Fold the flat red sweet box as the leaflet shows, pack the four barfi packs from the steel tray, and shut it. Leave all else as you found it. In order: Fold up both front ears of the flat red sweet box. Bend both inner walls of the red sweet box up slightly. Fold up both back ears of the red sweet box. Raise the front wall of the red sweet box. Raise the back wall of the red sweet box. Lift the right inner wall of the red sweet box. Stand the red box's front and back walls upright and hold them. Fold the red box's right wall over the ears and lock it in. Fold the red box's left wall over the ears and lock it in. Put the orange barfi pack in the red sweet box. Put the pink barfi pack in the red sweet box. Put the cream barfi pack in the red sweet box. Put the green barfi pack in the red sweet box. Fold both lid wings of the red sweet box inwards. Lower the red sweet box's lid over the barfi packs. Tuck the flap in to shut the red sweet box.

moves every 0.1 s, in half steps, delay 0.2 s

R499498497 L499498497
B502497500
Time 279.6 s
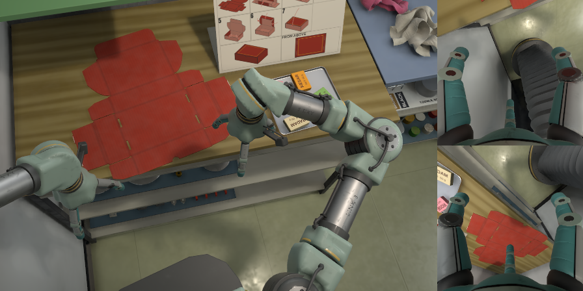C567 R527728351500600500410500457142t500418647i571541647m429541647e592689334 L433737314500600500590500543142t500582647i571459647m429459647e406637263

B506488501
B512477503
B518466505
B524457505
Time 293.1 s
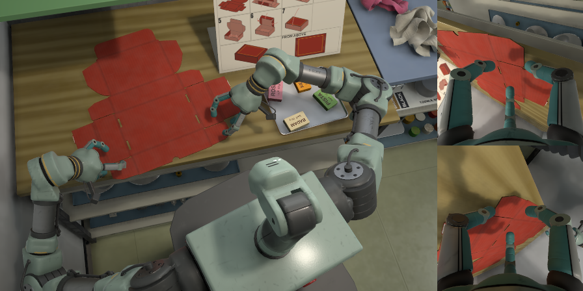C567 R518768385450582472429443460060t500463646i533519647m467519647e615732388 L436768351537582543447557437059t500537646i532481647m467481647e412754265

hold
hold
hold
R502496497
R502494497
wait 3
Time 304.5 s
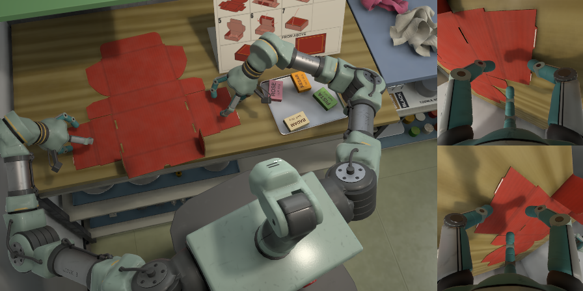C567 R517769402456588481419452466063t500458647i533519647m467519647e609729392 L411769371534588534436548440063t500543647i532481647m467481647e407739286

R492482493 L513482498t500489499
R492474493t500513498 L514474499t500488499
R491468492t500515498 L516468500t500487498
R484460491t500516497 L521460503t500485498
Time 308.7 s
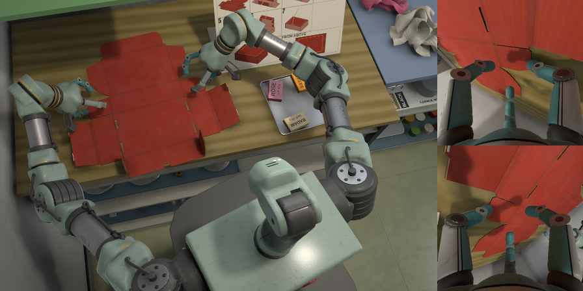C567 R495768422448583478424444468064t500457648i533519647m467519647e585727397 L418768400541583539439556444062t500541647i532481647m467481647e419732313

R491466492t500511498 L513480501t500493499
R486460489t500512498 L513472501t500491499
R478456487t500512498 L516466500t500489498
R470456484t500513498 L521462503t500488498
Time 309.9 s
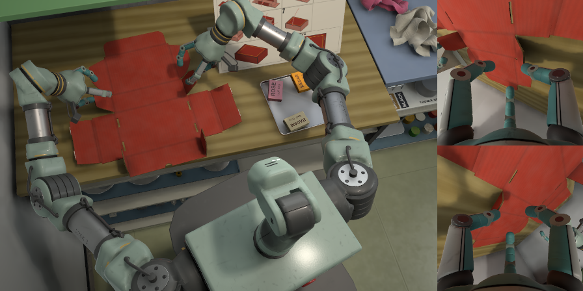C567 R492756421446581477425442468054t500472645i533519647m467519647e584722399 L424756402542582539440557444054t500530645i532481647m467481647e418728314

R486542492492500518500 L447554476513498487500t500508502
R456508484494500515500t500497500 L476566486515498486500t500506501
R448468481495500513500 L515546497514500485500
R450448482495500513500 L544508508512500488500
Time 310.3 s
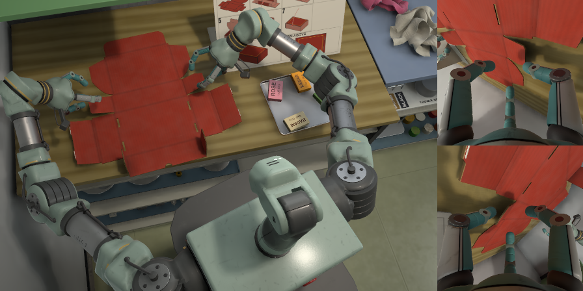C567 R499765423437573473433432472059t500464646i533519647m467519647e591731395 L415760399547577543443563447058t500535646i532481647m467481647e416730311

R447440480496500511500 L553466513511500490500e519524507
R438450475497500510500 L553444513511500490500
R427470471498500508500 L557440513510500492500
R421492472 L569452517507500492500
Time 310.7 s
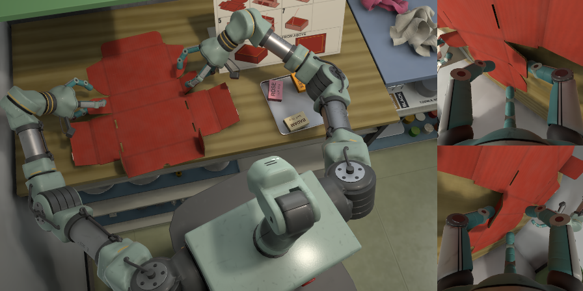C567 R489759420432567471438426474060t500462646i533519647m467519647e586731396 L420764400553570548449571452060t500538647i532481647m467481647e418737309

R426514472 L580472522506500494500
R439528478 L583492525
R455534482 L576514521
R469534486 L566526518
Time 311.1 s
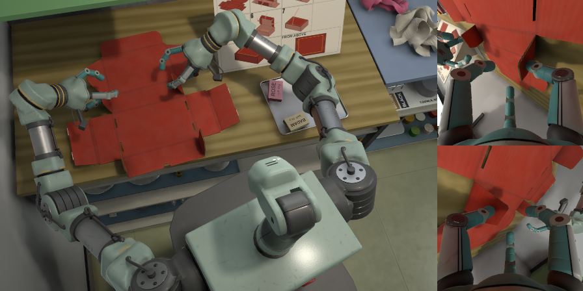C567 R474757415430564470441423475061t500461646i533519647m467519647e574733395 L433756404556565552453576456060t500539647i532481647m467481647e422741311

R477530489t500501501 L550534513t500499500
R484526491 L538534511t500499500
R491516495 L525530505t500499500
L517526503
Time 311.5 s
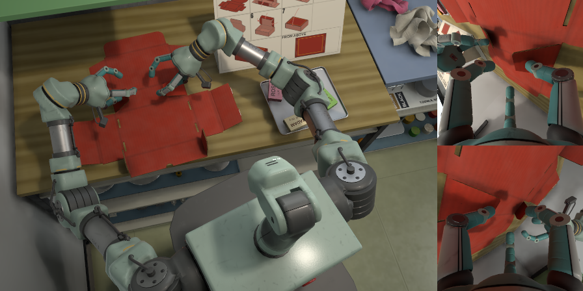C567 R468763413430564470441423475060t500463647i533519647m467519647e569735393 L443761408556564552453576456060t500538647i532481647m467481647e427746312

R501500498t500499500 L512516500
Rt500498500
Rt500497500
Rt500496500 L501498498t500501500
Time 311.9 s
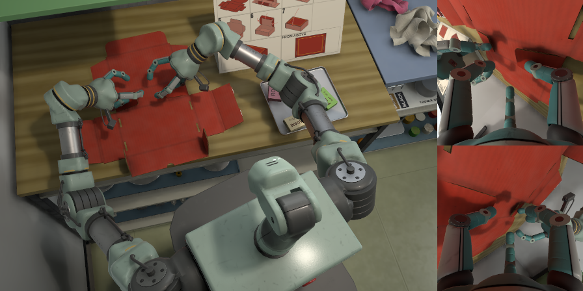C567 R468765413429564470441423475059t500464647i533519647m467519647e569736393 L446765409556564552453577456059t500537647i532481647m467481647e429748312

hold
Rt500496500
Rt500496500
Rt500495501 Lt500502500
hold
R504496498 L499494497
R512488503t500495501 L493482496
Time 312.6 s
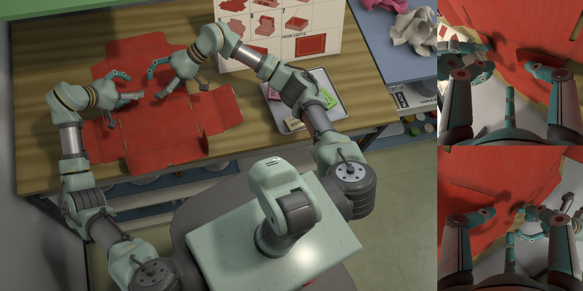C567 R467765413429564470441423475059t500463646i533519647m467519647e569736393 L446765409556564552453577456059t500537646i532481647m467481647e429748312

R525474505t500495501 L483466493
R544454512 L465448489t500501501
R561440515t500493500i504502500m496502500 L447438480502502501500
R578444521501500498500t500486500i511507500m488507500 L431450471506508501500
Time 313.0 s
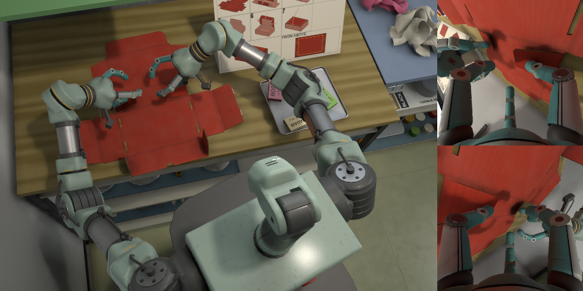C567 R470763414430564470441423475062t500459647i533519647m467519647e570735394 L444762408556564552453577456060t500538646i532481647m467481647e428747312

R587456521506498494500t500482499i518510500m482511500 L430466466514518504500t500499500e467464490
R583460512516496481500t500479500i522513500m478513500 L456476465530538508500
R570454495527492467500 L490474466546560513500
R543450463536486454500 L515472467557574517500
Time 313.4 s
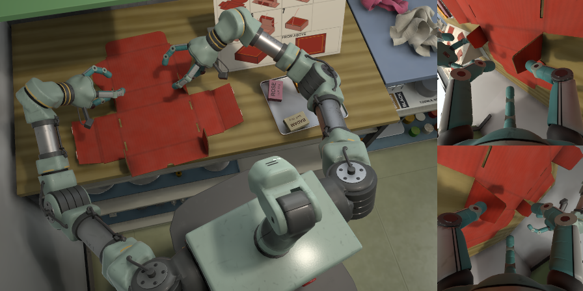C567 R485753418432568472438427472100t500440647i549528647m451529647e583728397 L432754403560562551447578467060t500538647i532481647m467481647e420740310

R518456430539480446500 L523468465562578518500
R490472399532476449500 L526470460563578519500
R475488381523476453500 L528470452563574519500
R465502370518474457500i501500500 L536474431563568516500
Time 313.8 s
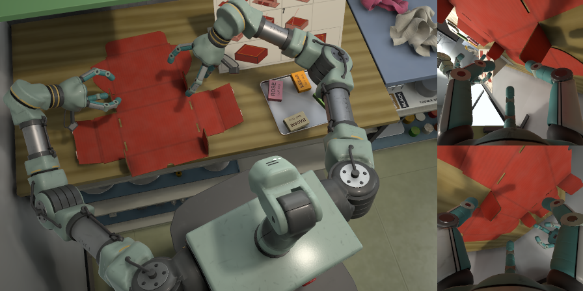C567 R491747411454587482426451454119t500432647i558534647m442534647e584716400 L435750398574553542437576515060t500538647i532481647m467481647e418736309

R463506369516474461500 L545476408561558511500
R462510368515474463500 L551482386557548506500e483558423
R462514371513474461500 L555486375555540502500e488570410
R467534383511476465500 L557488369553536501500e494568404
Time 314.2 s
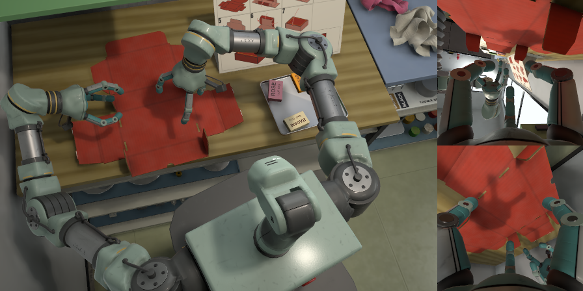C567 R485748386483598489425480437119t500432647i559534647m442534647e563704400 L443745383584546529448553568060t500538647i532481647m467481647e413738301

R472554402510480471500 L556490370551534500500e497558403
R481578433507488481500 L554498376548534501500e503550409
R491594460504492489500 L552508389544530500500e507546418
R499594483 L544530414535524500500
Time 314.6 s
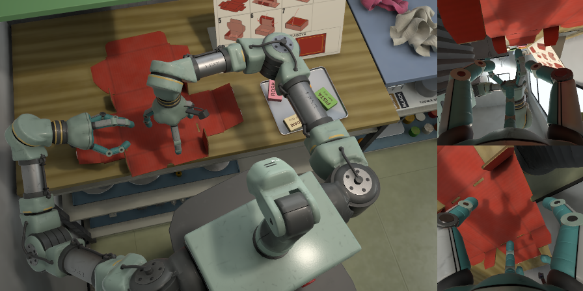C567 R480755370502600494431497428119t500432647i559534647m442534647e548701396 L451744363589539525463530588060t500538647i532481647m467481647e413748287

R502582492 L532552442523518500500
R501564498 L520568470513510501500
R501550498 L512574488
R501534498 L505562503
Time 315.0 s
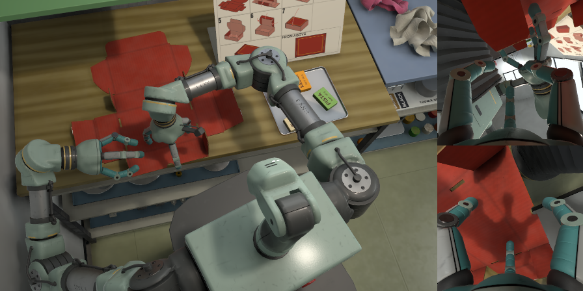C567 R479771366505600495433500426119t500432647i559534647m442534647e542710393 L457750348592534519475511596060t500538647i532481647m467481647e414755274

R505536499m497501501 L499546513
L494522526498500499500
Rm497503502 L491502532
L490484533
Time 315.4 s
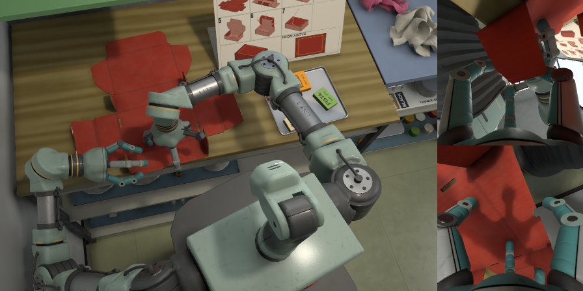C567 R478773366501600498433499426119t500432647i559534647m443532646e543714393 L458760349592534519476510597060t500538647i532481647m467481647e416758271

Rm496504502 L491474532501500498500
L491468534
Rm495504501 L488466540501498498500i500501500
Rm495505501 L484466546501496498500i500503500
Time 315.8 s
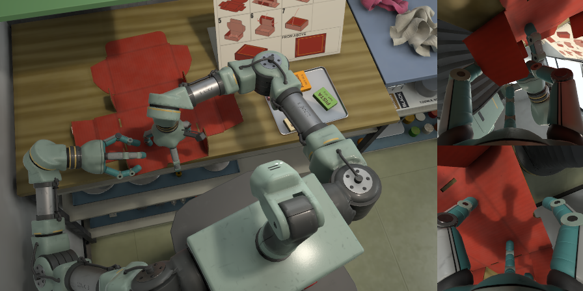C567 R478773366500600498433499426118t500432647i559534647m443532646e543714393 L457758354592533519477510597061t500538647i533479647m467481647e416757276

L484468551502494497500e505486547
Rm497506501e493526491 L484474555502490497500i498506500
Rt500499500m499507501 L482482559502488497500i497507499
L480492562501488498500i497508499
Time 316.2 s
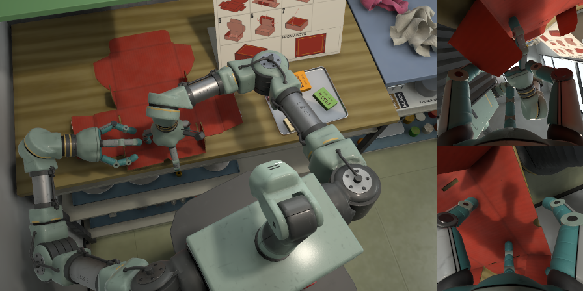C567 R478773367500600499432499426120t500433647i559534647m438531646e543714393 L454752362592531522474511596063t500538647i535476647m467481647e416753285

Rm500508501 L478502561503488499500i497509499
R508518495t500498500 L480510558503488499500
R505506499m501509500 L482514550503490499500
R500494516t500498500m503509500 L489514535i506506501
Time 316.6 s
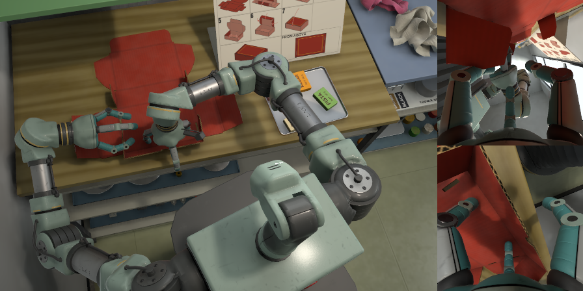C567 R478773367500600499432499426121t500433647i559534647m438532647e543715393 L450751372591530528467511594057t500538647i526479645m467481647e417751291

R490484536t500499500i499500500m502505500 L495512520503496499500i509505501
R483482557t500505501i494497501m506496502 Li511504501
R478484568t500510501i488493501m510490502 Li514504501
R482502562t500514501i484491501m516487502 Li515503502
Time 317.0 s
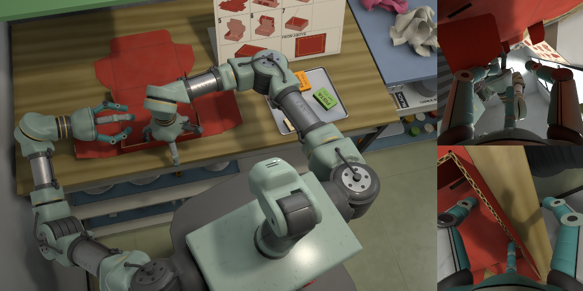C567 R477772371503600496433499426123t500432647i559534647m440539647e543713393 L448752378590529531464511593054t500538647i524483645m467481647e417750294

R490518545t500496499i505503499m498499498 Li516501502
R496532526m493503498 Li517499501
R502538513m486504498 Li517498501
R503538506m483505499 Li517496501
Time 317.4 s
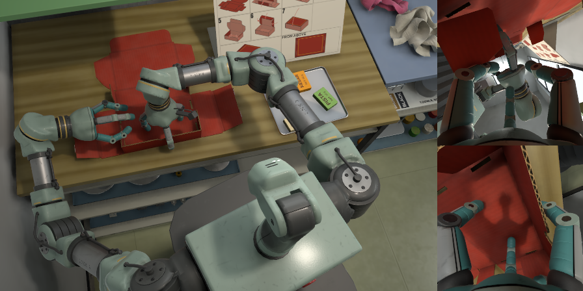C567 R474772380504600495433499426101t500439647i551529648m454531647e541711392 L448751377590529531464511593055t500538647i528486646m467481647e417750294

Rm479504499 Li517496501
Rm476504499 Li517495500
Rm473504499 Li517495500
Rm470504498 Li518495500
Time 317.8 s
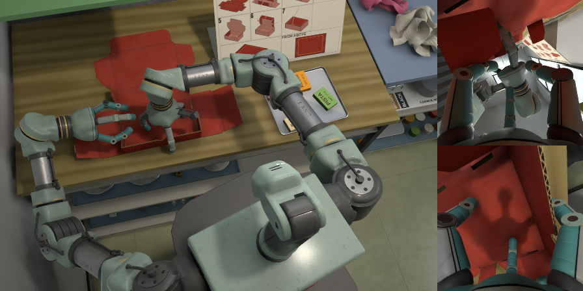C567 R474773381501600496433497425111t500432646i559534647m456533645e542712393 L449751377590530531464510593057t500538647i530485647m467481647e417750294

Rm468505497 Li518495500
Rm466505496 Li518495500
Rm470506495 Li519495500
Rt500499501m484502496 Li519495500
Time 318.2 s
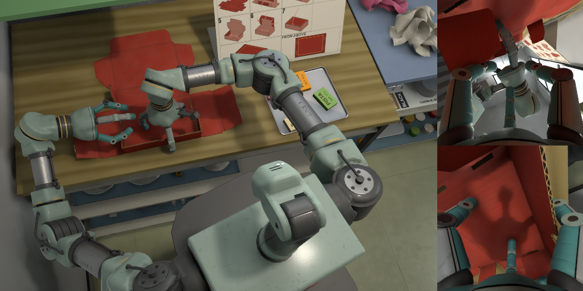C567 R474774381501600497433498426124t500433646i559534646m435536645e542712393 L449751377590530531464510593058t500538647i530482646m467481647e417750295

Rm495499499 Li520495500
Rm501496501 Li521495500
Rm506494503
Rm510492504 L499510502499500497500i521496500
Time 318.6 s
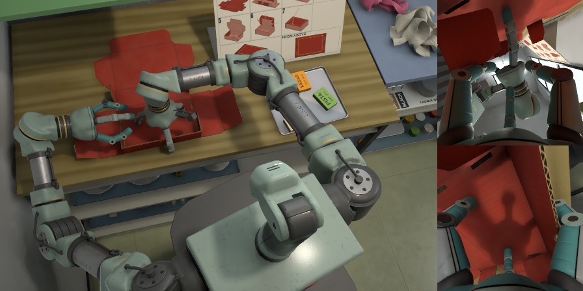C567 R473774381504600499433502426135t500431646i559534646m421540642e540711392 L448751377590530531464511593059t500538647i530481646m467481647e417749295

Rt500502502m513491505 L499496506493500496500i521496500
Rm517489505 L496482519485498494500i521496500
Rt500503502m520488506 L492470542474490489500
Rt500504502m523487506 L487466565464478483500i510499500
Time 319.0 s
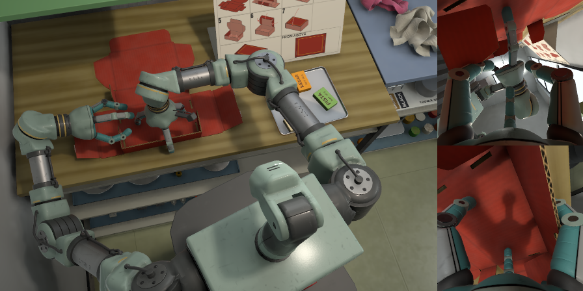C567 R473774381504600499432502426135t500429646i559534646m422539642e540711392 L448749378591530530464515592066t500538647i541478647m467481647e417748297

Rt500506502m525487506 L484470586455466478500i498501500
Rt500507502m528486506 L483478597450456478500i486503500
Rt500507501i498500501m529486505 L480484604449452477500i484504500e532478563
Rt500508501m530487505 L481486607447450476500i487503500
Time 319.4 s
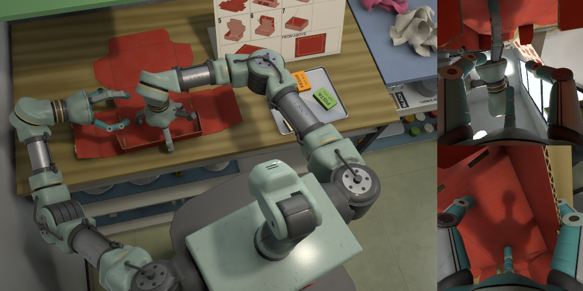C567 R473774382503600499432502426132t500429647i560534646m428537643e540711392 L445745390589528536455538581070t500538647i549478647m467481647e418744303

Ri498499501m530487505 L481490607447450476500
Rt500508501m530488504 L482504601449452479500
Rt500508501i497498501m529489504 L484532581461462484500
Rt500508501m528489503 L490562557472474488500
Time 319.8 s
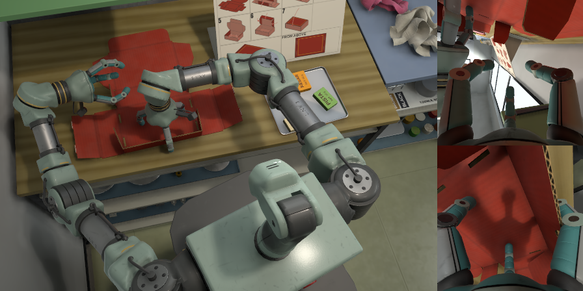C567 R473774382501600499432500427125t500430646i560535646m436534645e541712392 L442743409580530552443566549061t500538647i534481647m467481647e424739314

Rt500508501m526490503 L495584532
Rt500508501i497498501m525491503 L500584512
Rt500508501 L504566493
Rm521492503 L505540480
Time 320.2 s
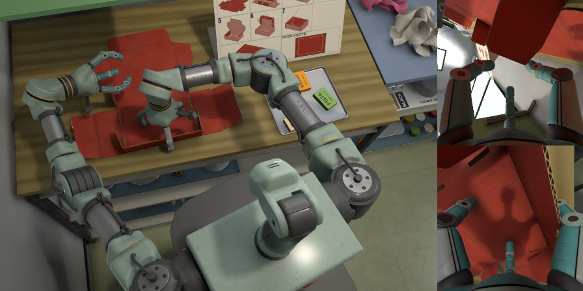C567 R473773382500600499432499427119t500432646i559535646m443532646e542712393 L439754419574534558442576529060t500538647i534481647m467481647e429735322

Rm519493503 L507514472
Rm517494503 L509496468500498500500
Rm515495503 L510480471
Rt500505501m514495503 L510472471
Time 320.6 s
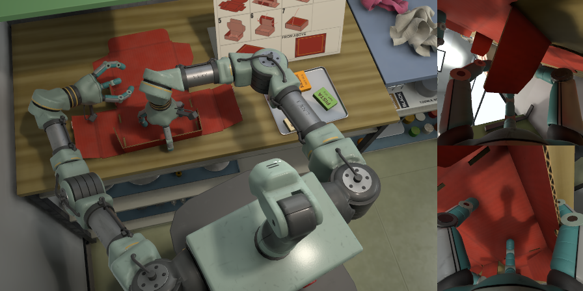C567 R473773382499600499432499426114t500434647i559534647m447531647e542712393 L440761415574534558442576529060t500538647i534481647m467481647e429740319

Rt500504501m512496503 L509468468499500497500t500499499e495524474
Rt500503501m510496503 L512468460500504496500
Rm508496503 L510468455500510496500t500497499
Rt500502501m506496503 L512472449500516496500
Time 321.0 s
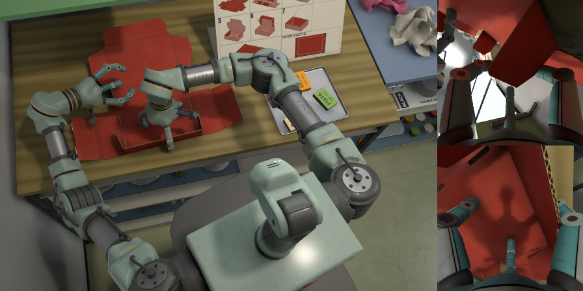C567 R473773382499600498433498426113t500435647i559534647m449532648e543712393 L442756411574533559442576529062t500540647i534481647m467481647e428746313

Rt500501501m505497503 L512478444499522497500
Rm503497502 L513484443499524497500t500496500
Rt500500499m502498502 L511490442499526497500
Rt500499500m500499502 L511498442500528496500
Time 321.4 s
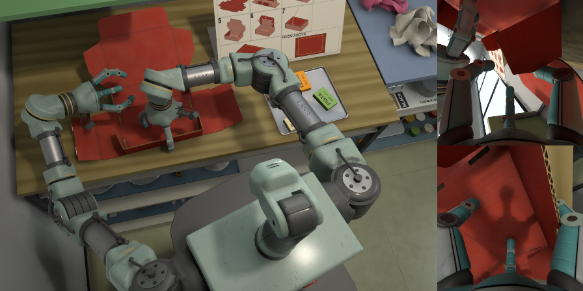C567 R473773382499600498433498426113t500435647i558534647m449532648e543712393 L444751402580532552446576536061t500539646i534481647m467481647e425747309

Ri499499500m499500501 L511504442500528496500
Rt500499500m498500501 L509510445498528496500
Rt500498500m497501501 L508512451498524496500t500501500
Rm496502501 L506514462501520498500t500502500
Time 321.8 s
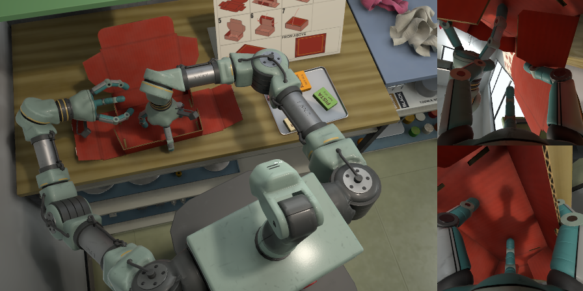C567 R473773382499600498433498425113t500434647i558533647m448531648e543712393 L446751392587530538454576545058t500535646i534481647m467481647e421746306

Ri499500501m495503501 L504514474510514499500t500503500
Rt500498499m494503500 L502514485521512501500t500504500
Rt500498499m493504500 L500516488531512502500t500504500
Rt500498499i499499500m492504500 L499520490539512505500t500505501
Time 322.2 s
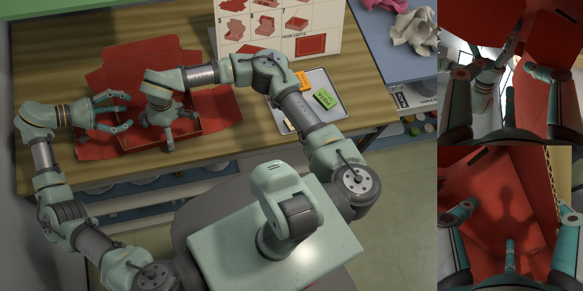C567 R473773382499600498433498425115t500434647i559534647m447531647e543712393 L447752385591529529460575553058t500535646i534481647m467481647e419745304

Rt500498500i499499500m492505500 L497522489545512506500
Rm491505500 L496524491541512506500t500506501
Rm491506500 L496528495530510504500t500507501
Rm490506500 L497530498518506501500t500508501
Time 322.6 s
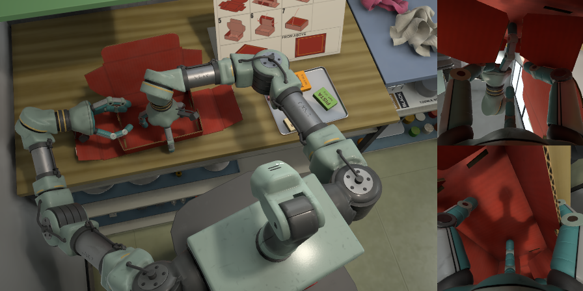C567 R473773382499600498433498426117t500432646i559534647m445531647e543712393 L446754383593524529462558572058t500535646i534481647m467481647e419746302

Rm489507499 L499534502
Rt500498500i500499500m488507499 L499536502t500508501i505502500
Ri501500500m488507499 Lt500509501i508501500
Rm487507499 Lt500511501i511502501
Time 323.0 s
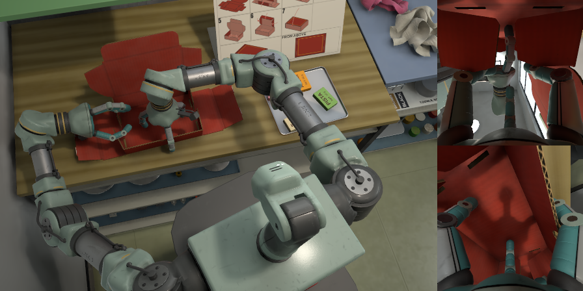C567 R474773382500600498433498426117t500432646i558534647m445532647e543712393 L446755382593522528464548580054t500535646i525478646m467481647e419746302

Li514502501
Rm487507499 L501532503t500511501i516503501
Rm486508498 Lt500510501i518504501
Lt500510501i520504501
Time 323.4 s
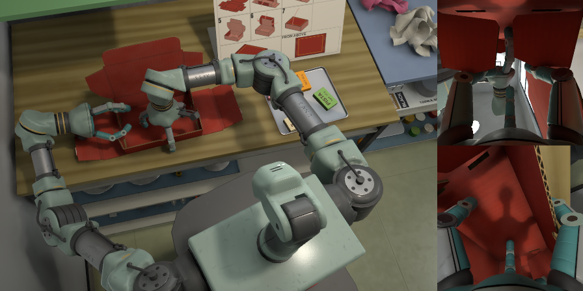C567 R474773382499600498433498426118t500432646i559534647m444533647e543712393 L446755382593523528464548580055t500537646i522477645m467481647e419746302

R500530500m485508497 Li521504501
R503520499 Li522504501
R503506499 Li523504501
R503482499t500500501m497502499 Li524504501
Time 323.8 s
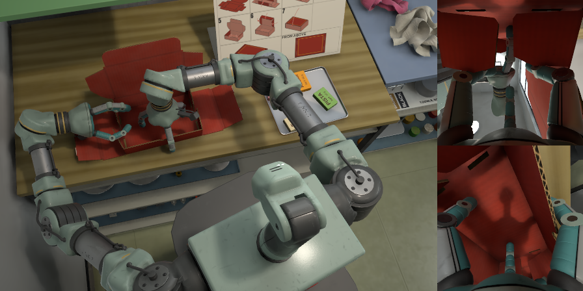C567 R474774382501600498433499426125t500431646i559534647m435537646e542712393 L446755382593523528464548580057t500538646i525478645m467481647e419745302

R503454499m500499500 Lt500509501i524505500
R501428498t500501500m505497501 Li524506500
R504414500498502499500t500507500i495497500m508495502 Li521507499
R514416504498504503500t500510500i490495500m514492502
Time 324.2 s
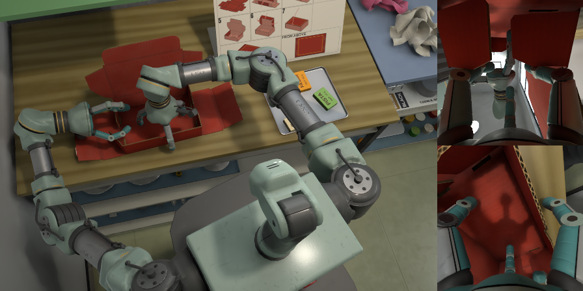C567 R474769382504600496433500426128t500431647i559534647m431539645e541710393 L445755383593524528464548580060t500537646i533480647m467481647e419745302

R529424515497508510500i490495500m513493501 Lt500510501i517506499
R552438526494514518500t500505500i490494500m511494500 Li516505499
R572452536492520525500t500503500i490494500m510494500 Li515505499
R583460540492524530500t500503500i490494500m511494500 Li514505499
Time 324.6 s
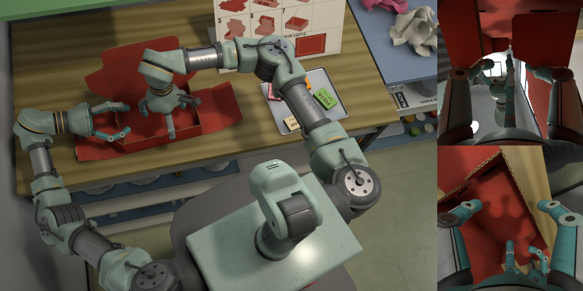C567 R477755383501600494431497428105t500440647i550529647m445531647e544701395 L445755382593524527464549580062t500538647i536481647m467481647e418745302

R587466542491526532500t500505500i490494500m511494500 Li513505499
R586470544490526533500t500508500i490494500m511494500
R588478543487524534500t500509500i490494500m510494500 Li512504499
R591488542483524536500t500509500i489494500m510494500 Li512504499
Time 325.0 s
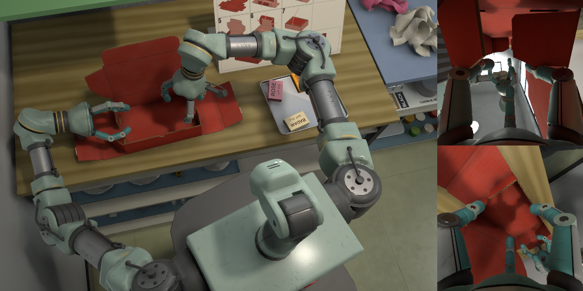C567 R490748389482598491423480439084t500445647i539522647m457525647e566703401 L445755382593524527464549580061t500538647i536482647m467481647e418745302

R591502542480522537500t500511500i491495500m510494500 Li511504499
R589516541477522540500t500512500i495497500m510494500 Li511504499
R589526538474520540500t500512500i497498500m504498500 Li511504499
R587532537473520542500t500512500m504498500 Li511503499
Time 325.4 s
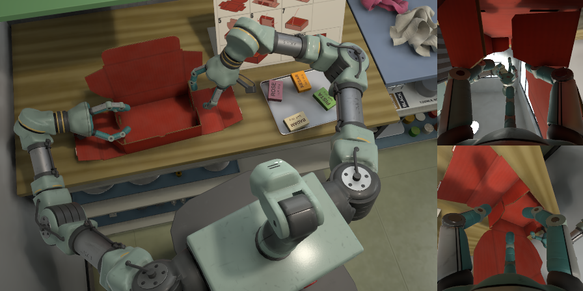C567 R505747397459590486423457454058t500457647i527516647m469518647e593713400 L445755382593524527464548580061t500538647i535482647m467481647e418745302

R585536536474518540500t500506498i492495497m508496497
R580538533475516539500t500502500i499500500m501499500 Li511502500
R569542529478514533500t500506498i493496497m507496498
R548546521484512528500t500515495i485492493m515491494
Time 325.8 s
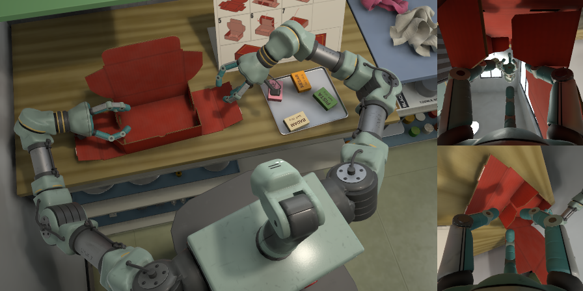C567 R520752403436574479432432471040t500470646i523513646m476514645e618725390 L446755382593524527464548580060t500538647i533483646m467481647e418745302

R527552514490508522500t500501500i501501500m500500501
R509556505494504515500t500496502i507504503m494503502 Li511501500
R500552500497500510500
R497542498497500505500
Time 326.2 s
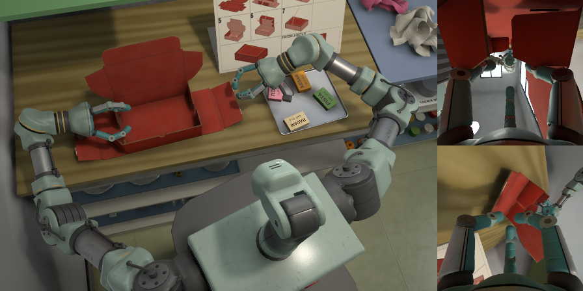C567 R529761406422559477444419483031t500474645i519511645m480512645e630733379 L446755382593524527464548580059t500538647i533482646m467481647e419745302

R497528498498500503500
R497516498 Li512501500
hold
hold
